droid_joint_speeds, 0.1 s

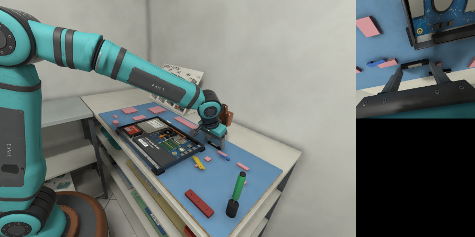R joints 16 9 106 16 44 -37, 787 -156 31, 42 9 -90, -20 98 0, 69. Camera 328 -593 431, 46 78 -43, 87 -49 5

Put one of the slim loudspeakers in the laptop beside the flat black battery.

[0.01, -0.02, -0.05, -0.02, 0.07, 0.02, 0.41]
